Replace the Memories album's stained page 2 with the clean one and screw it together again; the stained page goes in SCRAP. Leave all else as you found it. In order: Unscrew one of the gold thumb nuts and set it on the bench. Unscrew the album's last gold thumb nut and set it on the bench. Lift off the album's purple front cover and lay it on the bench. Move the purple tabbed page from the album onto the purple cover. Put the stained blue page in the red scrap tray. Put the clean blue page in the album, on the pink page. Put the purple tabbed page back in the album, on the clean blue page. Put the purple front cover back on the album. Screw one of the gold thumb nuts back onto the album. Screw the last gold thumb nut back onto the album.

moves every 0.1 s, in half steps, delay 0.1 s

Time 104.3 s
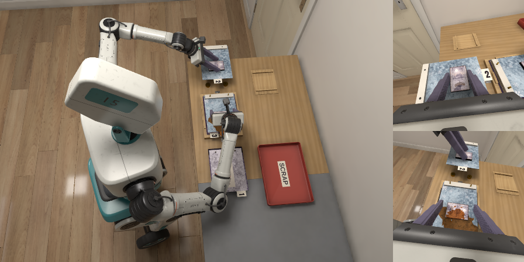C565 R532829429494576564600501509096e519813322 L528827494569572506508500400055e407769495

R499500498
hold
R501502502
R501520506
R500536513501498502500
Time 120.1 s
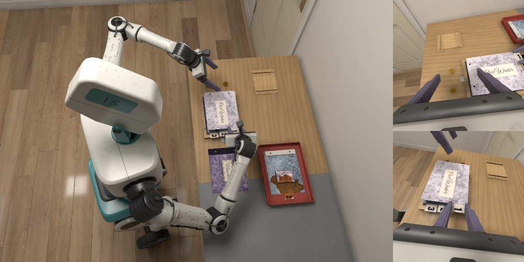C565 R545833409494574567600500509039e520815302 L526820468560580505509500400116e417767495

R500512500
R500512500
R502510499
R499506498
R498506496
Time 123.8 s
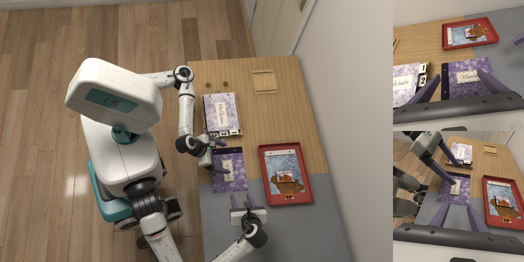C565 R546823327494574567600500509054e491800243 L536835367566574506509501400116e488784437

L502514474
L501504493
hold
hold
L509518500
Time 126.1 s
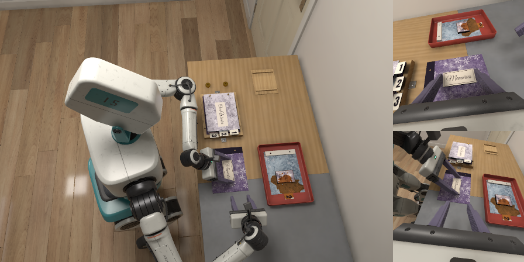C565 R546823327494574567600500509054e491799243 L540845363567574506508500400099e488787433

L498462501
L499438503
L498420510
L497430538
L494452569
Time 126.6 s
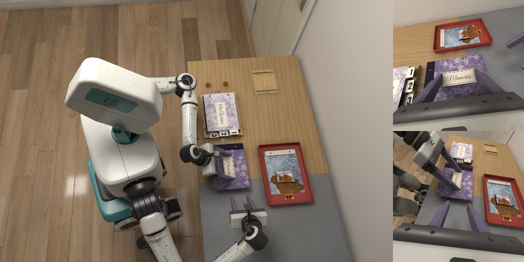C565 R546823327494574567600500509054e491799243 L540830364567574505508500400099e489779437

L493474590
L491492598
L492500600
L492500600
L492500600
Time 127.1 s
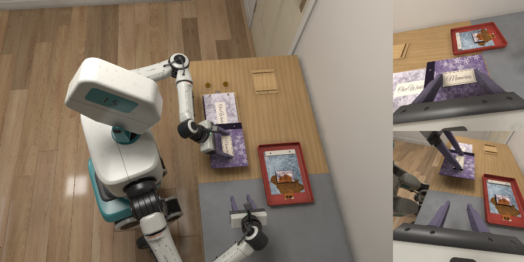C565 R546823327494574567600500509054e491799243 L537826390567574505508500400099e477777463

L490500600e431486582
L490500600e426484574
L492500600e419490568
L492500600500498500500e415490561
L491502593e418488550
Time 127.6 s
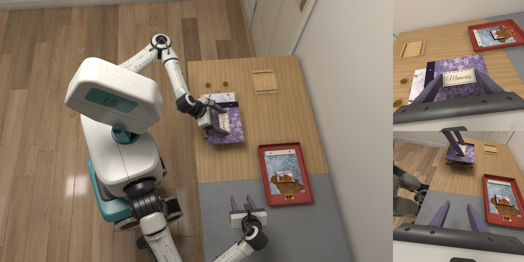C565 R546823327494574567600500509054e491799243 L535826418567574506508500400099e455774484

L493512567
L497522540
L499522519
L500514504
L500508500
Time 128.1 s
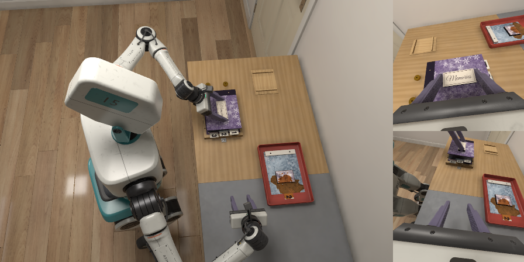C565 R546823327494574567600500509054e491799243 L534830431567574506509500400099e445775489

hold
hold
hold
L500502500
L500504500
L500508500
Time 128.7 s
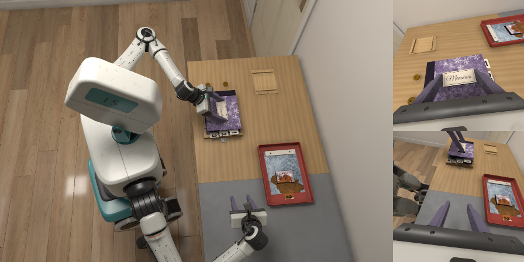C565 R546823327494574567600500509054e491799243 L534831431567574506509500400099e445775488

L500512500
L500512500
L501508502
L500504500
L496502497
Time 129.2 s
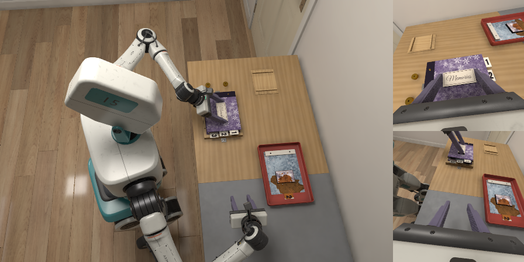C565 R546823327494574567600500509054e491799243 L534834432567574506509500400099e445777488

L497502499
L500502500
hold
hold
L500502500500502500517
hold
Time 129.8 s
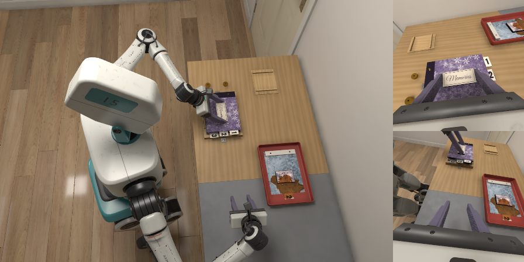C565 R546823327494574567600500509054e491799243 L534834431567574506508500400099e445777488

hold
hold
hold
hold
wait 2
L502474508490488503460
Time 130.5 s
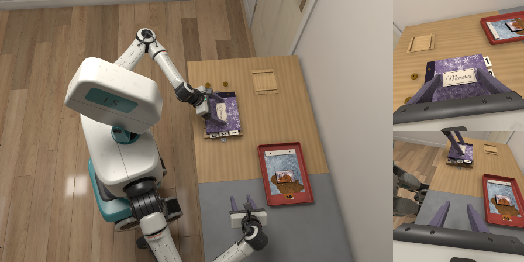C565 R546823327494574567600500509054e491799243 L534834431567574506508500400116e445777488

L503454523480476509460
L506468549481478519460
L510492570488486529460
L511502580491492534461e504470500
Re500506504 L509504581492492536500e515472499
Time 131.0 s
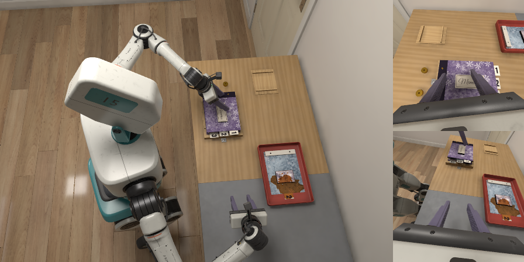C565 R546823327494574567600500509054e491799243 L536828446549587505526491404064e444770490

L507504582492490536500
L507506580492490536500
L509504581494490535500
L509504581496488536500
L509516577496484534500
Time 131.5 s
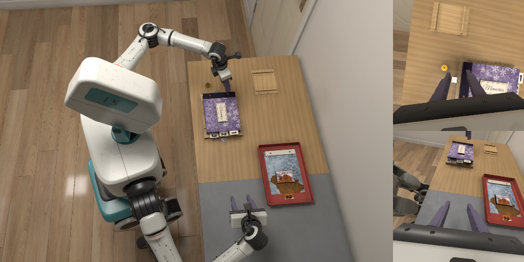C565 R546823327494574567600500509054e491800244 L538830469516599501538495408048e454766485

L508534570496480531500
L502548546499472519500
L501550520501468506500
L500530509503478501500
hold
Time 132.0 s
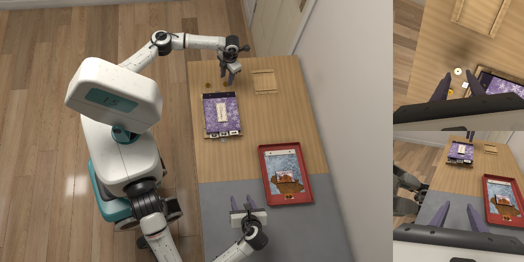C565 R546823327494574567600500509054e491800244 L539840479500600499558499418048e464769478

L501502502502498499500
hold
L500504500500498500496
L500518500500484500500
L500534500500468500500
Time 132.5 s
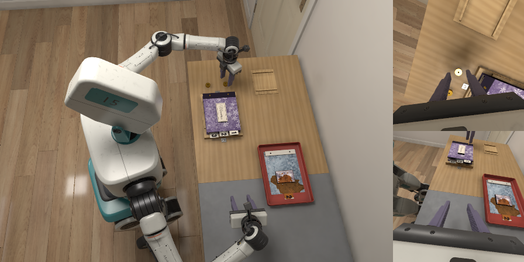C565 R546823327494574567600500509054e491800244 L539841479500600500563500422048e464770478

L500536500500462500500
L500530500500466500500
L500516500502480499500
L500506500500492500500
L500500500500498500500
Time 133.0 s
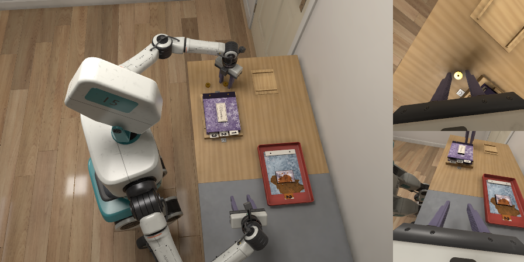C565 R546823327494574567600500509054e491800244 L539848479500600500580500439044e464773477

L500500500500500500460
L500500500500502500460
L500500500500500500460
L500500500
hold
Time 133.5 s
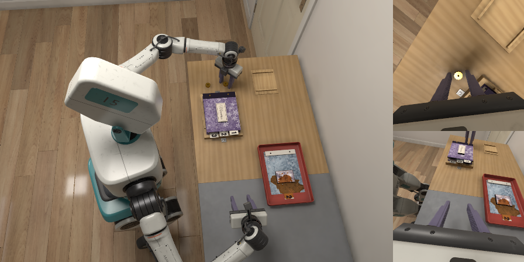C565 R546823327494574567600500509054e491800244 L539848479500600500580500440025e464773477

L500500500500500500475
hold
hold
L500474500500486500500
L500448500500470500500
L500426496500462500500
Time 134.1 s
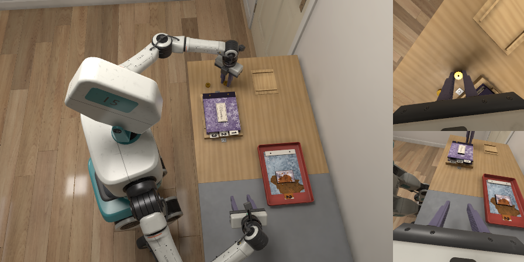C565 R546823327494574567600500509054e491800244 L539842479500600500586500449025e464771478

L500416487500462500500
L503424462500464500500
L504444439499464503500
L505470420499462503500
L507488415500462500500
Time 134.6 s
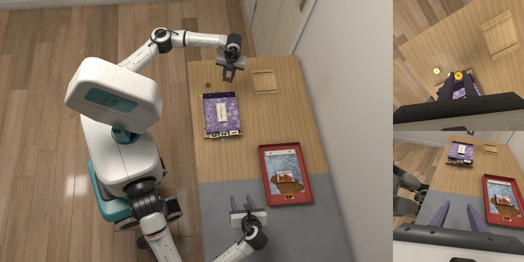C565 R546823327494574567600500509054e491800244 L540825466500600500599500483025e466764477

L505498429500464500500
L503500451498466501500
L500502475498478501500
L500502491
hold
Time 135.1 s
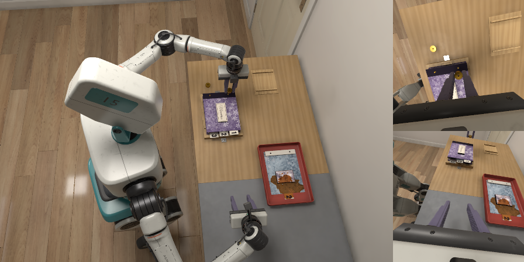C565 R546823327494574567600500509054e491800244 L541825455500600500600500507025e468764474

hold
L500520509
L500540516
L500540513
L499526507
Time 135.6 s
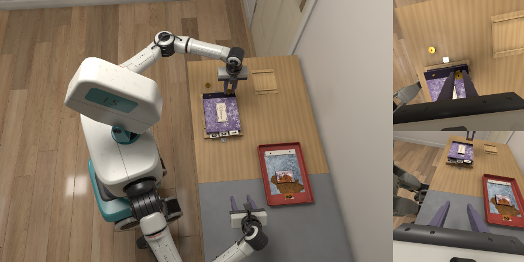C565 R546823327494574567600500509054e491800244 L541831457500600500600501506025e468767475

L499520503
L501518502
L500512500
hold
hold
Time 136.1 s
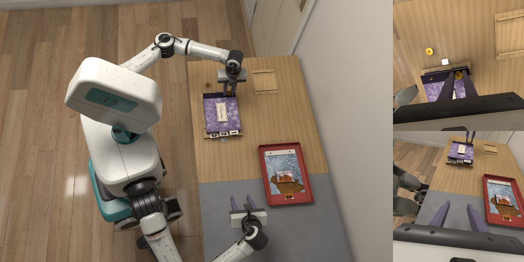C565 R546823327494574567600500509054e491800244 L541835457500600500600500506025e468768475

L500502500499544498500
L502502499499590498500
L502502499500604500500
L502502499500604500500
L500502500500604500500
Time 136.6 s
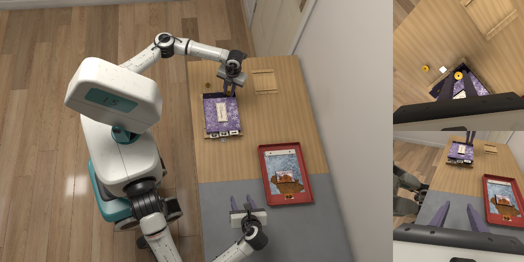C565 R546823327494574567600500509054e491800244 L541835457500600500578500438025e468768475

L500502500500606500500
L500502500500606500500
L500500500500606500500
L500502500500606500500e496494502
L499502498500604500500
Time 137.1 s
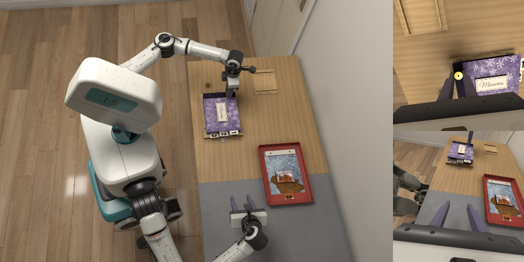C565 R546823327494574567600500509054e491800244 L541835457500600500488500401025e468767475

L500502500500604500500
L500502500500606500500
L500502500500606500500
L500502500500606500500
L500502500500604500500
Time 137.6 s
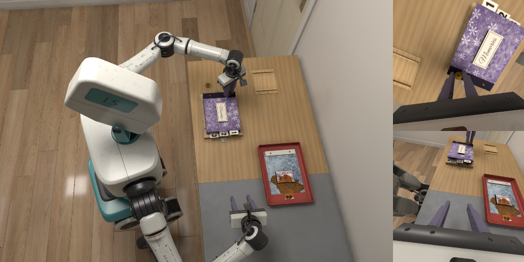C565 R546823327494574567600500509054e491800244 L541835457500600500410500457025e468767475

L500500500500604500500
L500502500500606500500
L500502500500606500500
L500502500500606500500
L500500500500606500500
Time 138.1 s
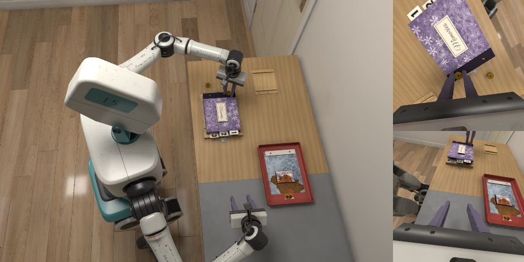C565 R546823327494574567600500509054e491800244 L541835457500600500415500553025e468767475

L500502500500604500500
L500502500500604500500
L500502500500606500500
L500500500500598500500
L500500500500560500500
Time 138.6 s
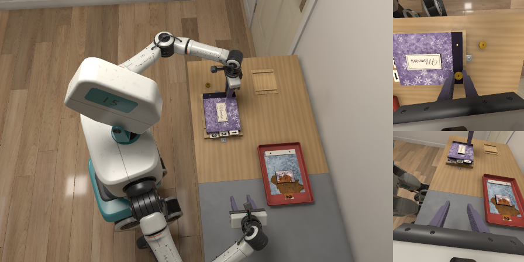C565 R546823327494574567600500509054e491800244 L540835457500600500498500600025e468767475

L500500500500522500500
hold
hold
L500502500500498500510
hold
hold
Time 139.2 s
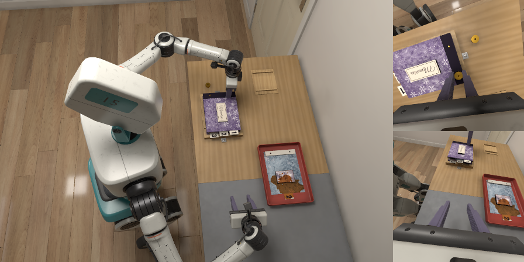C565 R546823327494574567600500509054e491800244 L540835457500600500507500600028e468767475

hold
L502498499500494500500
L502498499500456500500
L500500500500414500500
L498500501500396500500
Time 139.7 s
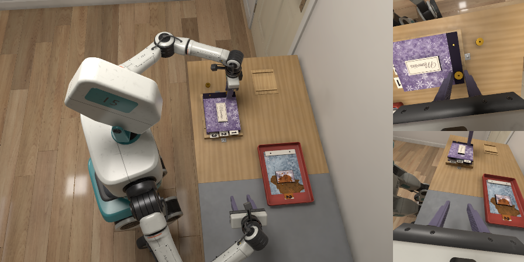C565 R546823327494574567600500509054e491800244 L541835457500600500473500596035e468767475

L500500500500392500500e496494502
L500500500500392500500
L500498500500392500500
L500500500500392500500
L500500500500394500500
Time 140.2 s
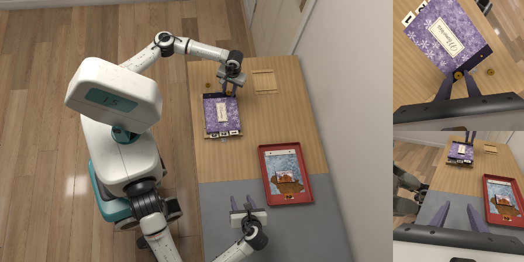C565 R546823327494574567600500509054e491800244 L540835457500600500403500526035e468767475

L502500499500394500500
L502500499500392500500
L500500500500392500500
L498500501500394500500
L498500501500394500500
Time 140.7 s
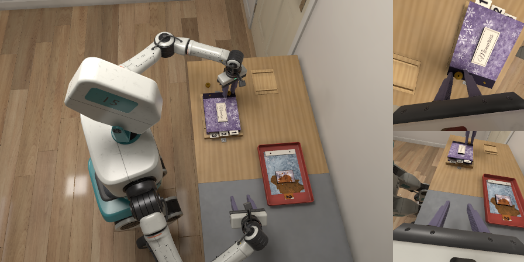C565 R546823327494574567600500509054e491800244 L541835457500600500427500431035e468767475

L500500500500392500500
L500500500500392500500
L500500500500394500500
L500500500502394499500
L502500499502392499500e498494501
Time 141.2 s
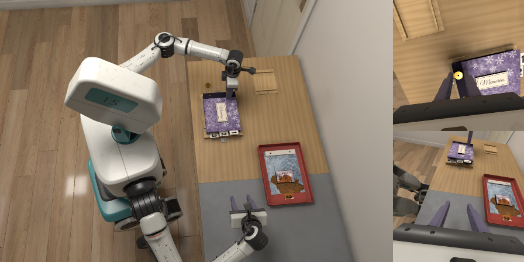C565 R546823327494574567600500509054e491800244 L540835457500600500521500402035e468768475

L502500499500392500500
L500498500500394500500
L500500500500394500500
L498500501500392500500
L500500500500392500500
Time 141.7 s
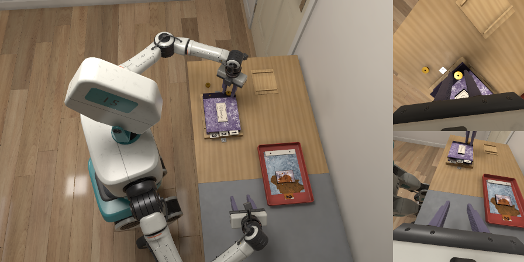C565 R546823327494574567600500509054e491800244 L541835457500600500595500468035e468768475

L500500500500394500500
L500500500500394500500
L500500500500392500500
L500500500500392500500
L500500500500400500500
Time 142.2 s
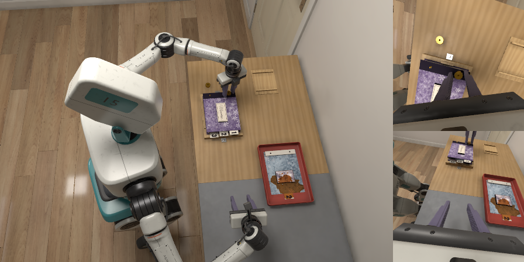C565 R546823327494574567600500509054e491800244 L541835457500600500576500565035e468768475

L500500500500438500500
hold
hold
L500500500500500500465
hold
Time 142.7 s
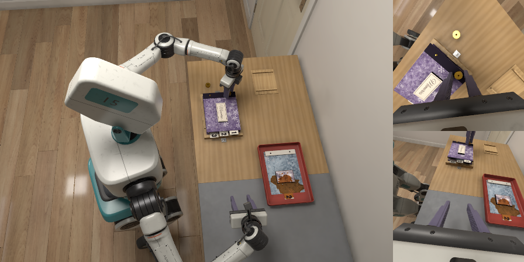C565 R546823327494574567600500509054e491800244 L541835457500600500555500583035e468768475

hold
hold
L500500500500508500500
L500500500500546500500
L500500500500586500500
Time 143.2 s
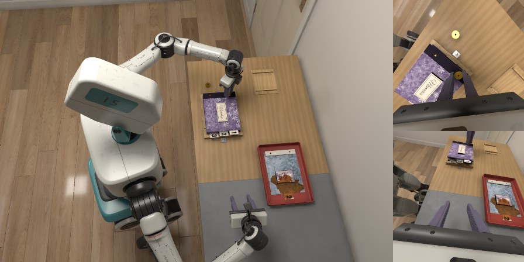C565 R546823327494574567600500509054e491800244 L541835457500600500567500574025e468768475

L500500500500604500500
L500500500500606500500
L500500500500606500500
L500500500500606500500
L500500500500606500500
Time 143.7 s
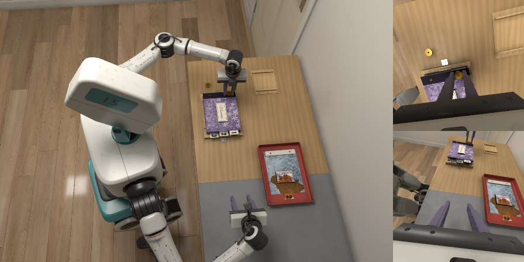C565 R546823327494574567600500509054e491800244 L541835457500600500598500483025e467768475

L500500500500608500500
L500500500500608500500
L500500500500606500500
L500500500500606500500
L500500500500606500500
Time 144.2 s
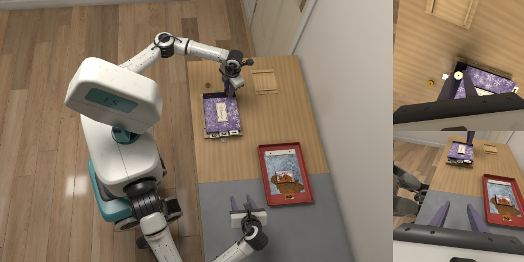C565 R546823327494574567600500509054e491800244 L541835457500600500536500407025e467768475

L500500500500606500500e498492501
L500500500500608500500
L500500500500608500500
L500500500500606500500
L500500500500606500500
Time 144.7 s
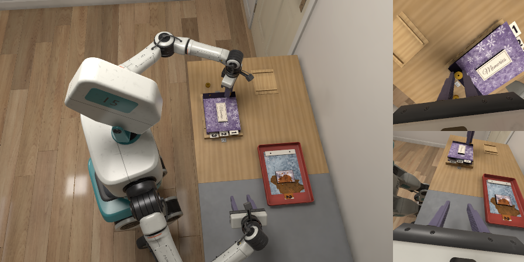C565 R546823327494574567600500509054e491800244 L541835457500600500439500421025e468767475

L500500500500606500500
L500500500500606500500
L500500500500608500500
L500500500500608500500
L500500500500606500500
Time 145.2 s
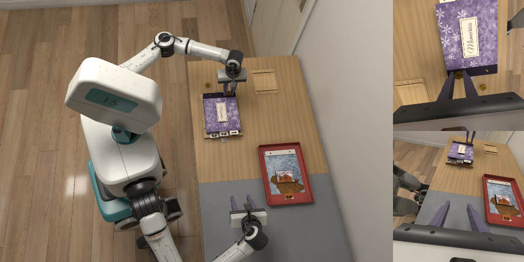C565 R546823327494574567600500509054e491800244 L541835457500600500401500511025e468767475

L500500500500606500500
L500500500500606500500
L500500500500606500500
L500500500500608500500
L500500500500608500500
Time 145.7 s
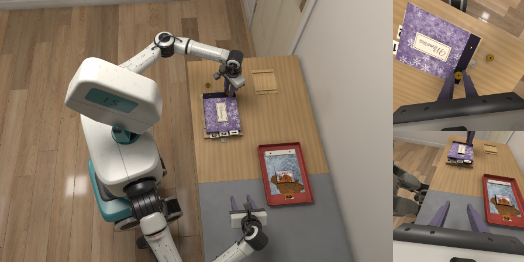C565 R546823327494574567600500509054e491800244 L541835457500600500457500590025e468767475

L500500500500600500510
L500500500500560500500
L500500500500520500500
hold
hold
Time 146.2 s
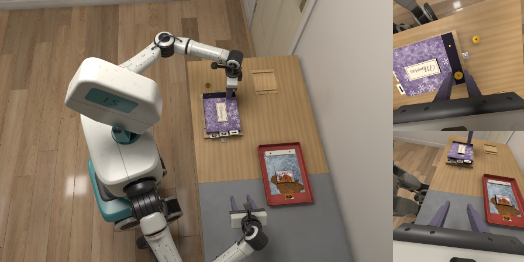C565 R546823327494574567600500509054e491800244 L541835457500600500504500600035e468767475

hold
L500500500500454500500
L500500500500408500500
L500500500500394500500
L500500500500394500500e498494501
L500500500499394498500
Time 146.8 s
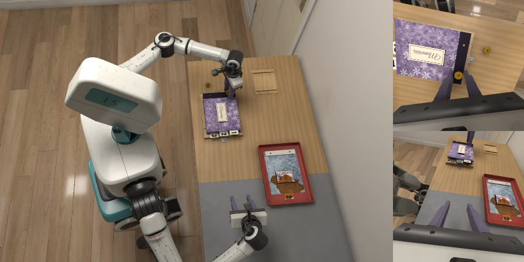C565 R546823327494574567600500509054e491800244 L541835457500600500442500582035e468767475

L500500500499392498500
L500502500500392500500
L500500500500392500500
L499500498500394500500
L500500500498394501500
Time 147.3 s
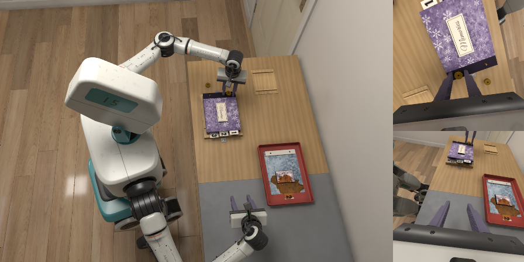C565 R546823327494574567600500509054e491800244 L541835457500600500400500493035e468767475

L500500500500392500500
L500500500500392500500
L500500500500394500500
L500500500500394500500
L500500500500392500500
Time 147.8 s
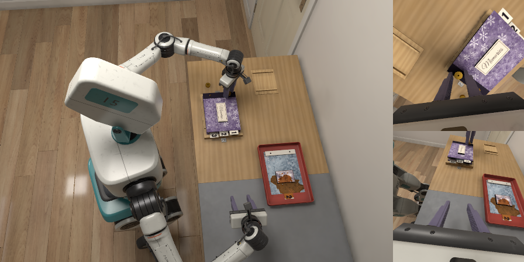C565 R546823327494574567600500509054e491800244 L541835457500600500454500411035e468768475

L500500500500392500500
L501500502500392500500
L501500502502394499500
L500500500502394499500e496496502
L500500500500392500500
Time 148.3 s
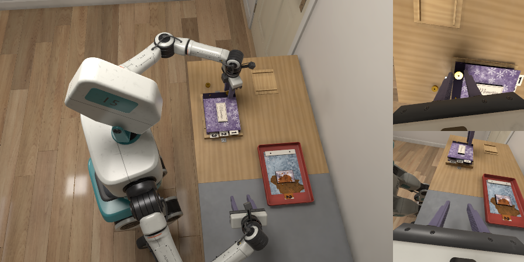C565 R546823327494574567600500509054e491800244 L541835457500600500553500415035e467768475

L500500500500392500500
L499500498500394500500
L499500498500394500500
L500500500500392500500
L500500500500392500500
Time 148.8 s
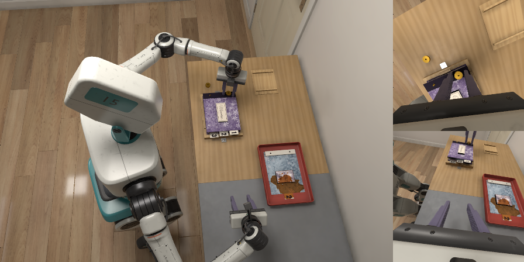C565 R546823327494574567600500509054e491800244 L541835457500600500600500502035e468768475

L500500500500394500500e498498501
L500500500500394500500
L500500500500400500500
L500500500500438500500
hold
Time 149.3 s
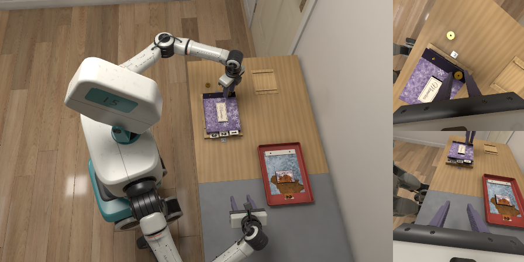C565 R546823327494574567600500509054e491800244 L541835457500600500556500583035e468768475

L500500500500498500500
L500500500500500500465
hold
hold
hold
hold
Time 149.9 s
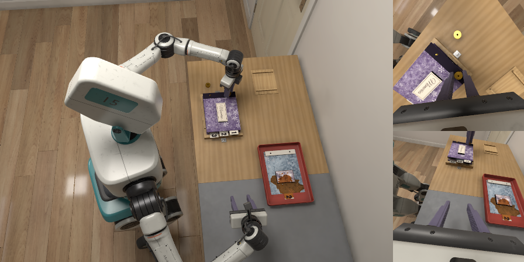C565 R546823327494574567600500509054e491800244 L541835457500600500553500585024e468768475

hold
L500500500500508500500
L500500500500546500500
L500500500500586500500
L500500500500604500500
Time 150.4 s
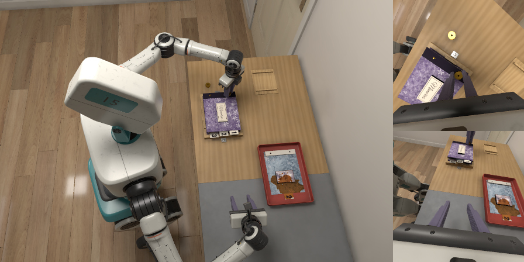C565 R546823327494574567600500509054e491800244 L541835457500600500579500562023e467768475

L500500500500606500500
L500500500500606500500
L500500500500608500500
L500500500500608500500
L500500500500608500500
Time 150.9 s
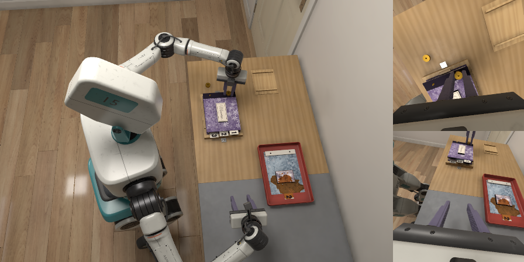C565 R546823327494574567600500509054e491800244 L541835457500600500594500465023e467768475

L500500500500608500500
L500500500500606500500
L500500500500606500500
L500500500500608500500
L500500500500608500500
